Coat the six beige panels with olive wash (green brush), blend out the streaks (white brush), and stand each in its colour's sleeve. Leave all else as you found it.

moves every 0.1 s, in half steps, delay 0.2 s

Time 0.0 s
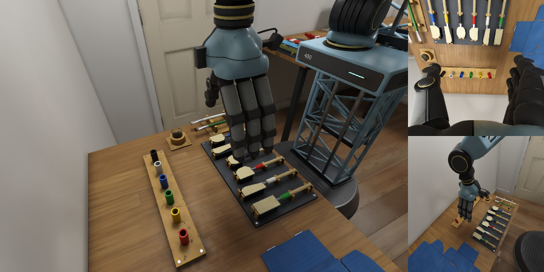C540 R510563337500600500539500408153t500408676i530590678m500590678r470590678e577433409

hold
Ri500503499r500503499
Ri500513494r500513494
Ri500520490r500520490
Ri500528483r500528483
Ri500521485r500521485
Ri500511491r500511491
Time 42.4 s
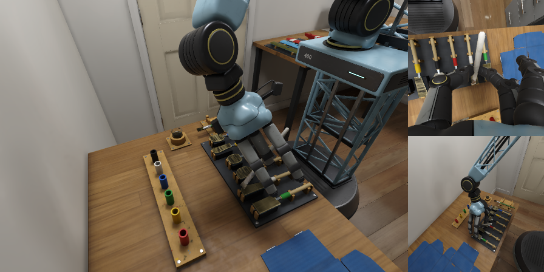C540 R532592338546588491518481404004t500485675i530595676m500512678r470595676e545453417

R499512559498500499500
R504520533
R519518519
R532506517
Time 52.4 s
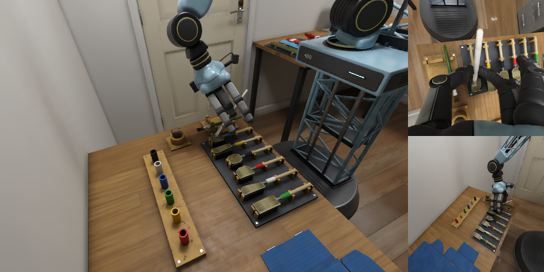C540 R517595393547588491518481404004t500485675i530595676m500512677r470595676e544448445

R500482500
hold
hold
R498496506498500506500
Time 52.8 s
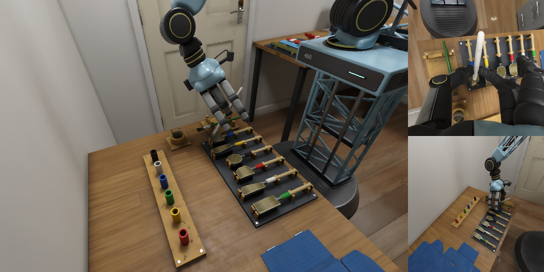C540 R514592391547588491518481404004t500485675i530595676m500512677r470595676e544448445

R497492514496500511500
R497490527491500520500
R495496534488500530500
R491506544486500533500
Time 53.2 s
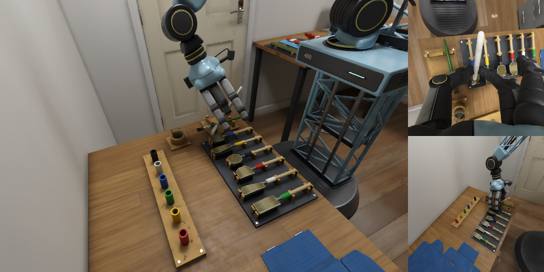C540 R513591392544589490519480404004t500485675i530595676m500512677r470595676e547445446

R491518545484500535500
R491524545483500537500
R491524545485500537500
R491526544485500537500
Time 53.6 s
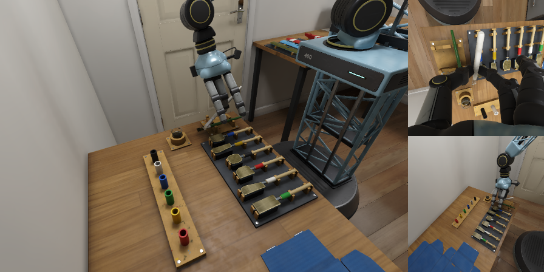C540 R511593400523595481524476406004t500485675i530595676m500512677r470595676e556438454

R491528544484500535500e513500566
R492528542485500533500
R494528536487500532500
R494530530488500530500
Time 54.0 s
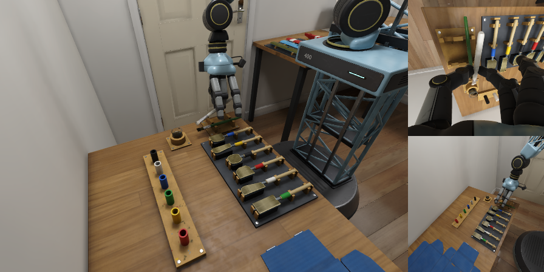C540 R509599410498596470531473409004t500485675i530595676m500512677r470595676e561435466

R494532530488500530500
R495536528488500530500
R496542524487500527500
R496546518488500521500t500514494m500475487
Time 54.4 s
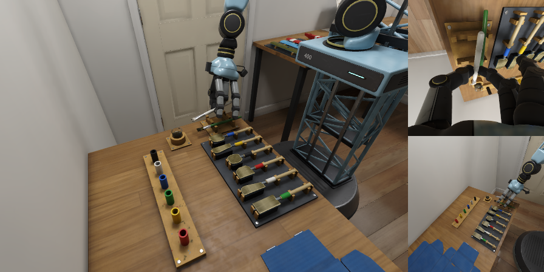C540 R507605417477590463537473411004t500485675i530595676m500512677r470595676e558442485

R499540510t500504499m500492497
R501530503499500504500t500499500m500501500
R503516499
Rt500499499
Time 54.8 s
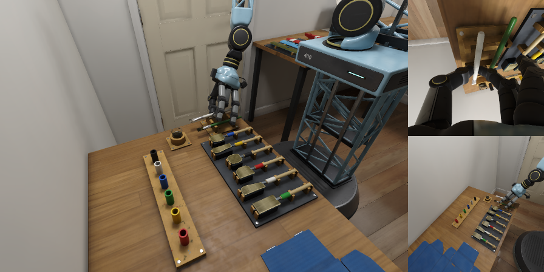C540 R506614421465583457541472413005t500485675i530595676m500512678r470595676e552456503

Rm500500499
Rt500497500m500502500
Rt500496500m500503499
Rt500497500
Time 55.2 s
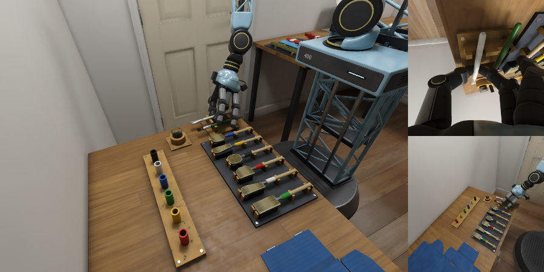C540 R506616421464583457541473413009t500483675i530595676m500514678r470595676e550458503

Rt500498500i500514493m500503500r500514493
Rt500499501i500517491r500517491
Ri500517490r500517490
R499496502i500516489r500516489
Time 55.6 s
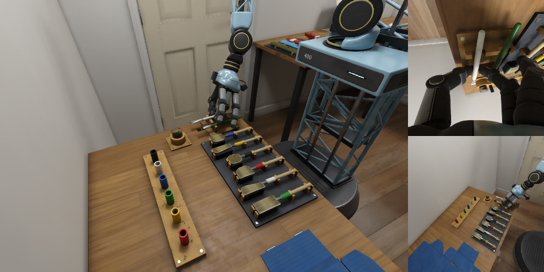C540 R506616421464583457541473413015t500480675i530598675m500517677r470598675e550458503

R496478505i500513490r500513490
R496464507t500498500i500509492m500502500r500509492
R501464498501500496500
R505472485504498493500i500505496r500505496
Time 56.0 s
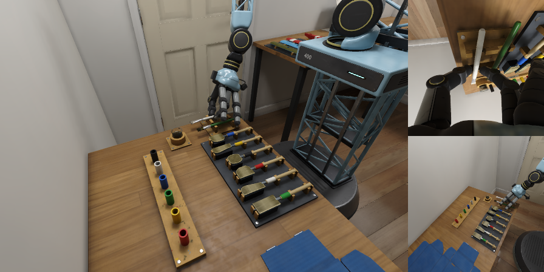C540 R506614421464583457541472413017t500479676i530620661m500518678r470621661e552456503

R512470464507496485500i500505496r500505496
R517466449511496480500
R520474441511496480500i500503497r500503497
R523488440511496480500
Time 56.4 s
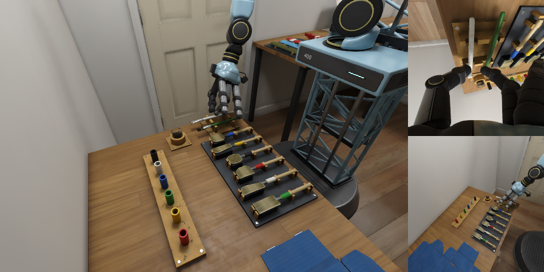C540 R507607418469586459541473413020t500477676i530621660m500520678r470621660e557447495

R521496444508496482500
R521496439508494482500
R524498436511494480500e495490416
R524498434512496479500e492496425
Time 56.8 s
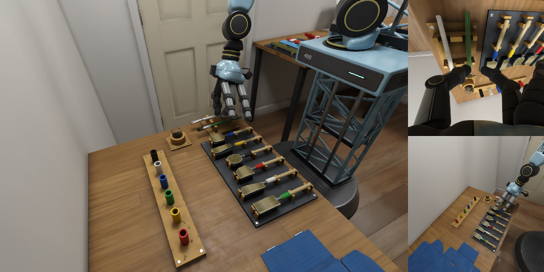C540 R512604406483592464539473412020t500477676i530624657m500520678r470624657e558438473

R528500429512494477500e483506433
R533500416513494475500e475516430
R534502406516492472500e471522425
R535502402517492470500
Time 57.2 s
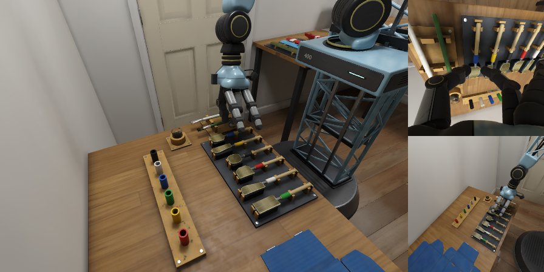C540 R517603392498596471539474412020t500477676i530624657m500520678r470624657e556438457

R536504400517492470500
R538510401515494469500
R534518406514494471500
R529524421513494475500
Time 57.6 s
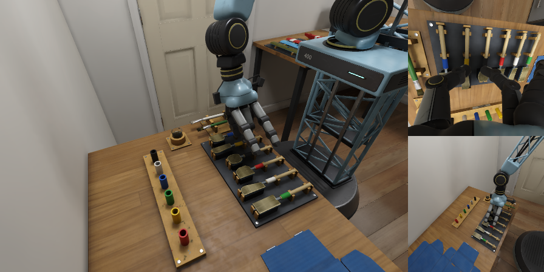C540 R525604372520596483538476411020t500477676i530624657m500520678r470624657e549444440

R523524440509494480500
R516518459505496487500
R507510479503500492500
R503502492
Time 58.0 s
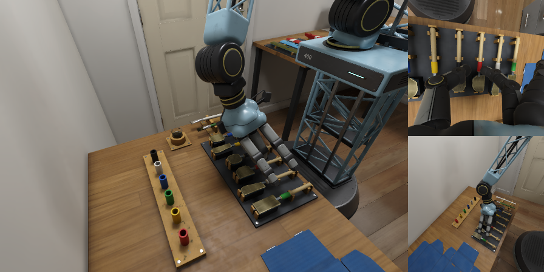C540 R532608355538592494538478410020t500477676i530624657m500520678r470624657e540456425

hold
hold
hold
R504512499
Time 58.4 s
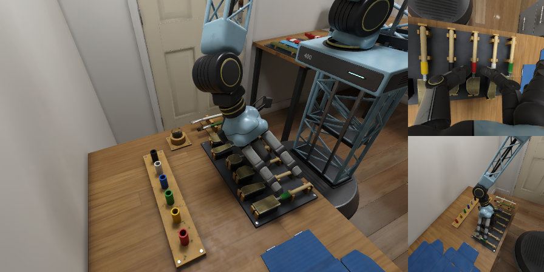C540 R533609352541591495538478410020t500477676i530624657m500520678r470624657e538459423

R506522500t500501500m500499500
R506528500t500504500m500496500
R502526501
R501516503t500504500m500496500
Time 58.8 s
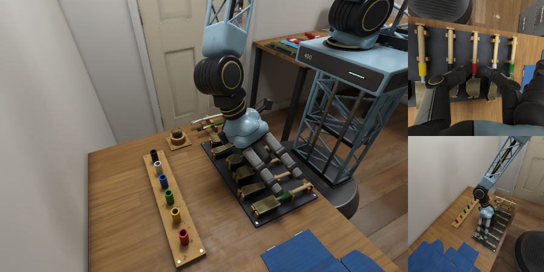C540 R534611352541591495538478410020t500477676i530624657m500520678r470624657e537460422

Rt500504500m500496500
R500498500t500504500m500496500
Rt500499500m500500501
Rt500507497i500497503m500488495r500497503
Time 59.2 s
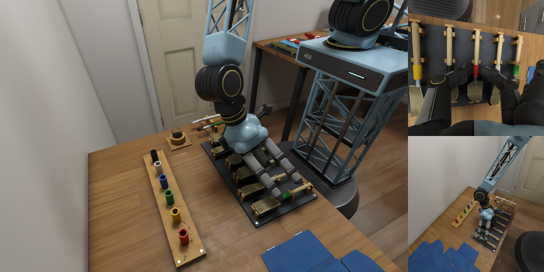C540 R534615352541591495538478410012t500481676i530624657m500516678r470624657e536462421

Rt500516493i500493506m500475487r500493506
Rt500522489i500493506m500467481r500493506
Ri500492506r500492506
R500498500t500522490i500492506m500468483r500492506
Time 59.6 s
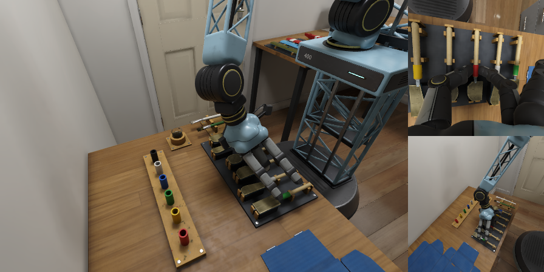C540 R534615352541591495538478410007t500483675i530622659m500513677r470622659e536462421

R500484500i500492506r500492506
R497466497499498502500i500492505r500492505
R482454485494498511500i500492505r500492505
R466450469487498521500t500521490i500492505r500492505
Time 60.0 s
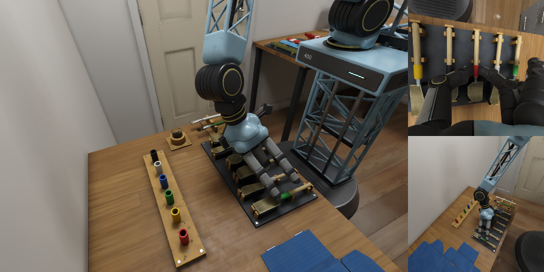C540 R534614352541591495538478410006t500484675i530612667m500513677r470612667e536461422

R455452457482496528500i500492504r500492504
R452456454481496531500
R451462452480496533500
R453466452480496535500i500495502r500495502
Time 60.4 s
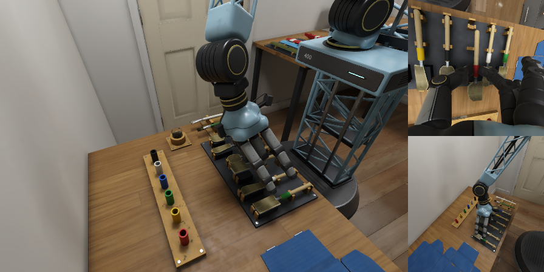C540 R528604346529595488543476413006t500484675i530602673m500513677r470602673e543453424

R455468453480496535500
R457470454480496535500
R459472454480496535500
R460476457480496535500
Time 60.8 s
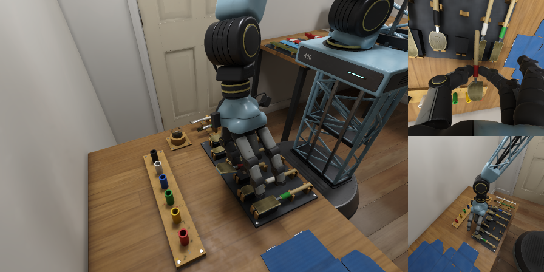C540 R517597336506597475551475418006t500484675i530596676m500513677r470596676e551446423

R462478457480496535500
R462480457480498535500
R464482458480498535500
R465484459480496535500
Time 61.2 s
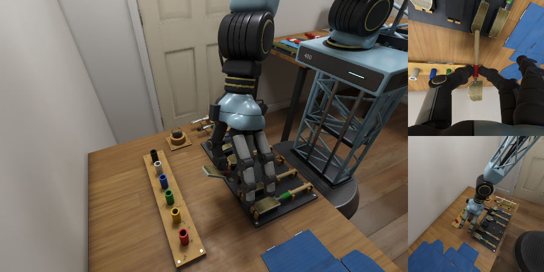C540 R508591326484591461560478423006t500484675i530595676m500513677r470595676e558442419

R465484461480496535500
R465486461480496535500e533508433
R465490461480496535500e524518434
R464492464480496535500e516526434
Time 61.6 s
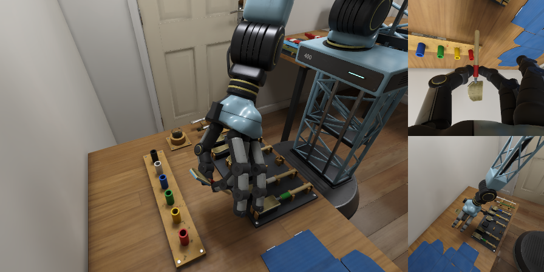C540 R499587317464578448566482427006t500484675i530595676m500513677r470595676e566441407

R465496465480496535500e505534436
R464502469480498535500e491544440
R463510473480498533500
R465512478483498532500
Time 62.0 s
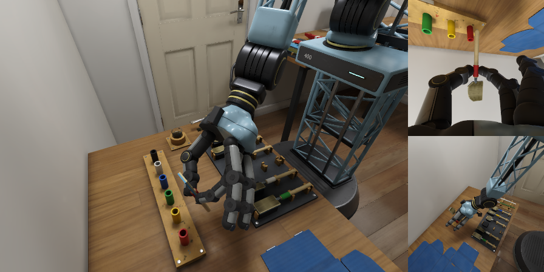C540 R492584308449559437572489432006t500484675i530595676m500513677r470595676e569445394

R477514486488498523500
R487516494490498516500
hold
hold
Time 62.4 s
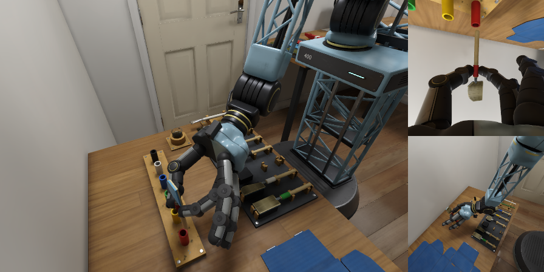C540 R485586303440540430575497434006t500484675i530595676m500513677r470595676e565455385

hold
hold
R501508503
R504516501
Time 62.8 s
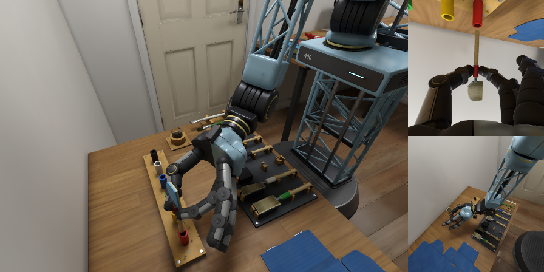C540 R484587303439536429576498435006t500484675i530595676m500513677r470595676e563458383

R502524501
R500530500
R500538500499500502500
R500542500t500516493m500475488
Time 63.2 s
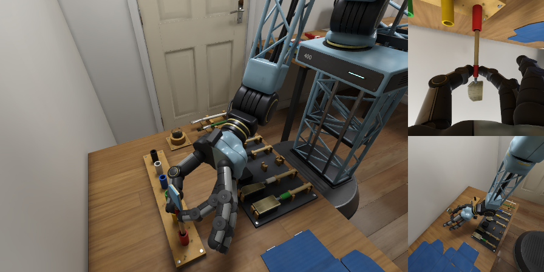C540 R484590303439536429576498435006t500484675i530595676m500513677r470595676e562460382

R502538501t500505498m500491497
R500524500t500499500m500500501
Rm500501500
R500502500
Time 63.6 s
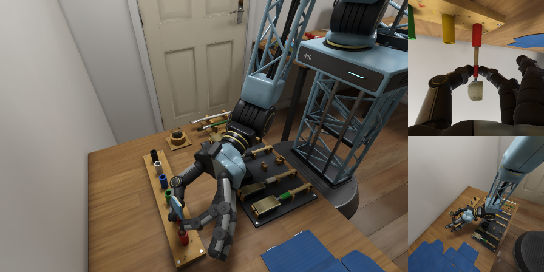C540 R484598303439535429576498435007t500484675i530595676m500514677r470595676e559466378

Rt500499500m500500499
Rt500497500m500502499
R500500500t500496500m500503499
hold
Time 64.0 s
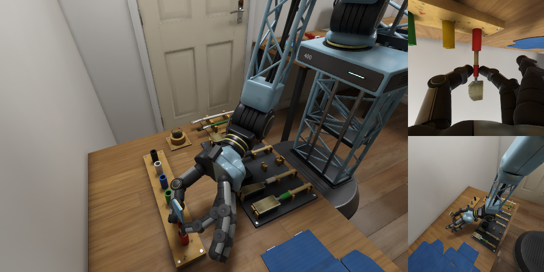C540 R484600303439535429576498435011t500482675i530595676m500516678r470595676e559467377

Ri500512494m500503500r500512494
Rt500498500i500520489m500503501r500520489
Ri500520488r500520488
Rt500499501i500516489r500516489
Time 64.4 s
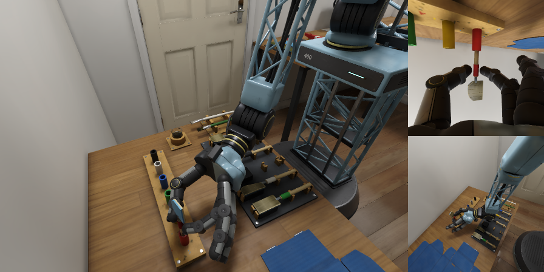C540 R484600303439535429576498435017t500478675i530597675m500519677r470597675e559467377

R501500503t500499501i500511491r500511491
R511500512501500498500i500507494r500507494
R521498524503502497500i500505496r500504496
R533494539508502488500r500503498
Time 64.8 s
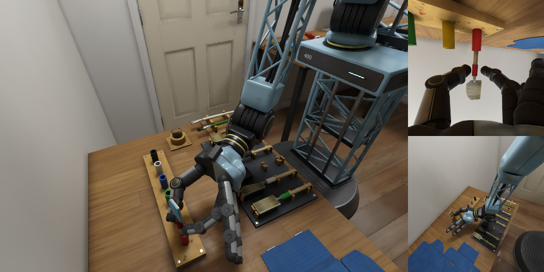C540 R484600304439535429576498435021t500477676i530620661m500521678r470620661e559467377

R542492550512502479500
R542490557516504472500
R540492556520504467500
R536496557520504465500
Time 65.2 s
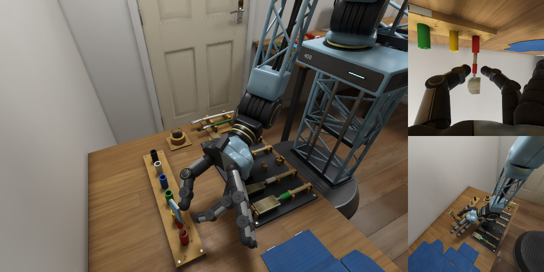C540 R491599311442543431574495433021t500476676i530625657m500521678r470625657e562460382

R530498561520504465500
R525502563520504465500
R524502561520504465500
R521504556519504469500
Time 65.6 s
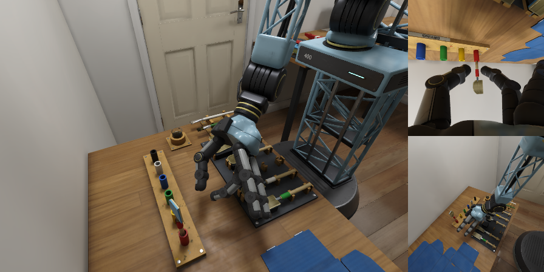C540 R499599323452565440570487430021t500476676i530625657m500521678r470625657e566448394

R517504548516502472500
R516502541515502475500
R512502540514502477500
R514502539512502477500
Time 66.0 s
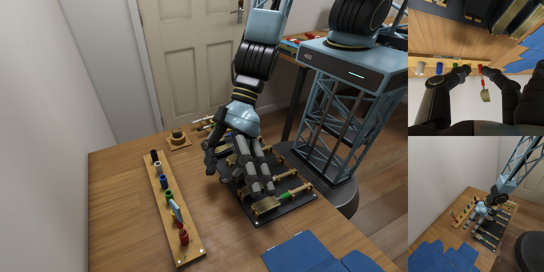C540 R505600335467580451565481426021t500476676i530625657m500521678r470625657e562442409

R512504540512502477500
R514504545515502475500
R517504548515502474500e460516573
R520504553517504470500
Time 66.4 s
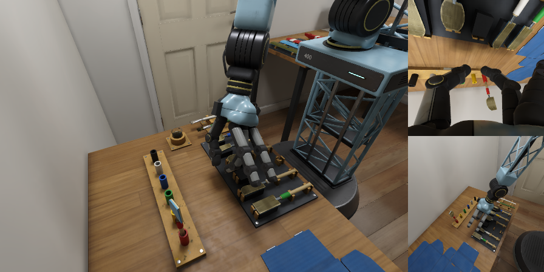C540 R508600343479589459560479423021t500476676i530625657m500521678r470625657e555442425

R522506558518504466500
R524508561519504464500
R521508562519504464500
R524512561520504465500
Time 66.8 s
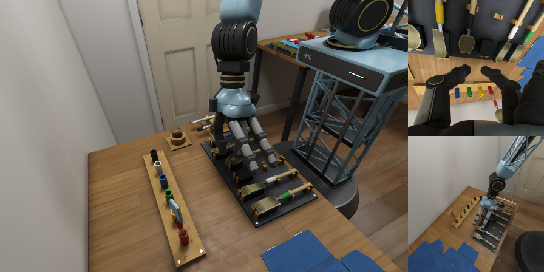C540 R513602355498596471554477419021t500476676i530625657m500521678r470625657e548445439

R522516558520504465500
R524522555520504465500
R521528551520504467500
R517530542516504472500
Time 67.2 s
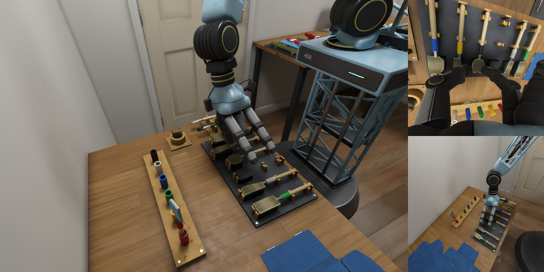C540 R519604368521596484546476414021t500476676i530625657m500521678r470625657e541451447

R513524530511502480500
R507512517508502488500
R504504506
hold
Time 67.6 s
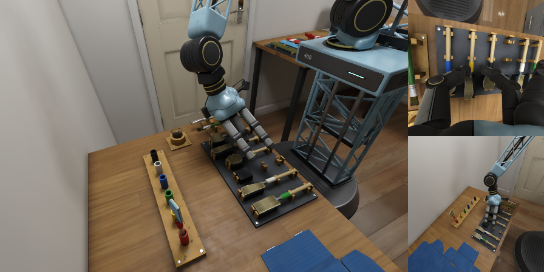C540 R523609377539592493539477411021t500476676i530625657m500521678r470625657e534459448

hold
hold
R497512501
R497524503t500502500m500499500
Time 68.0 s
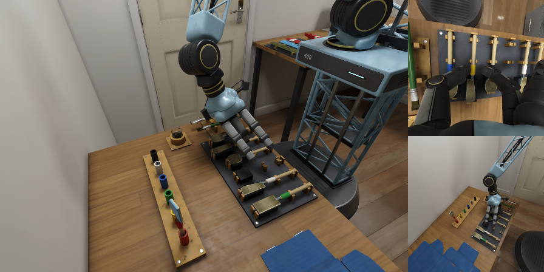C540 R523609377541591495538478410021t500476676i530625657m500521678r470625657e533460447

R497528501t500505500m500496500
R498524499t500505500
R500514500t500505500m500496500
R500506500t500505500m500496500
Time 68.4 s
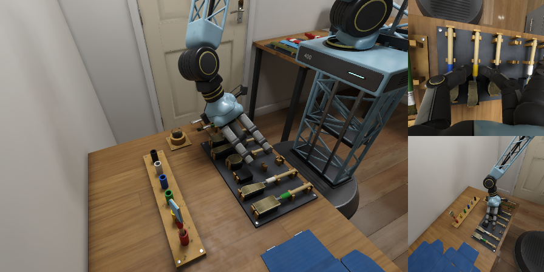C540 R523614378541591495538478410017t500479676i530625657m500519678r470625657e531463447

Rt500505500m500496500
Rt500501500m500499500
Rt500508496i500498502m500487494r500497502
Rt500517492i500494505m500474487r500494505
Rt500523488i500492507m500466481r500493506
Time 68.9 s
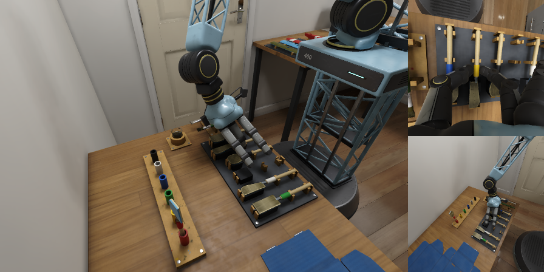C540 R523615378541591495538478410010t500483676i530625657m500516678r470625657e530464446

Ri500493506m500467482r500492506
R500498500i500492506r500492506
R500484500t500521490i500491506r500492506
R497466497497500501500i500493505m500467482r500492505
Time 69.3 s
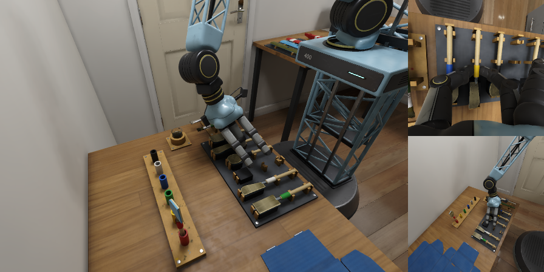C540 R523615378541591495538478410006t500485675i530618663m500514677r470617663e530464446

R484452480492498510500i500492505r500492505
R469448462488496521500i500492505r500492505
R460450449484496528500i500494503r500492505
R456454443481496531500i500495502r500492504
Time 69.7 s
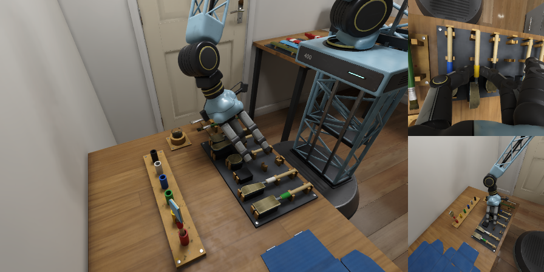C540 R521609376539592493539477411006t500485675i530609670m500515677r470607670e533460447

R456460443480496533500i500496502r500496502
R459464442480496535500i500495503r500497501
R462466438478496535500i500494503r500497501
R463468441478496535500i500497501
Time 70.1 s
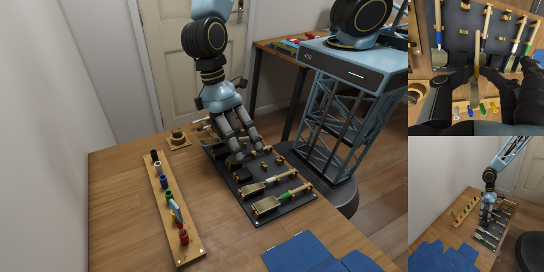C540 R512600364518597482547476415006t500485675i530601674m500515677r470598675e541451446

R465474442480496535500
R466476444480496535500i500499500r500499500
R468478445480496535500
R469478447480496535500
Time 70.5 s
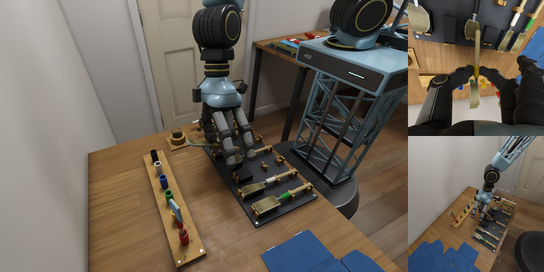C540 R503593352495595468555476420006t500485675i530596676m500515677r470595676e548445442

R473480449481496531500
R478484454481498530500
R475488456481498530500e537490424
R474486451480496533500e530500426
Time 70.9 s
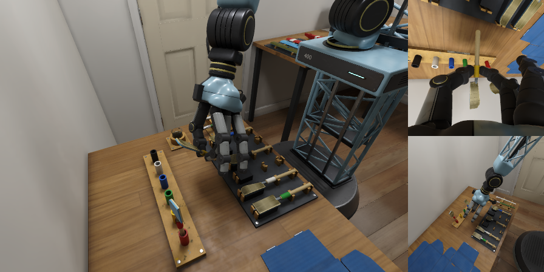C540 R496588340474586455563480425006t500485675i530595676m500515677r470594676e555441432

R470488452481496536500e521508427
R470490452481498536500
R470494452480498535500
R469500456480496535500
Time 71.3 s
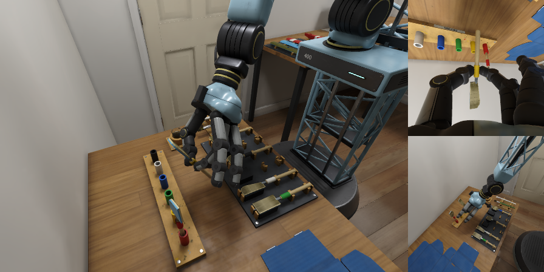C540 R490585329458571443569484429006t500485675i530595676m500515677r470595676e560440418

R467506461480496535500
R465510467482498534500
R472514476485498526500
R485520489490498518500
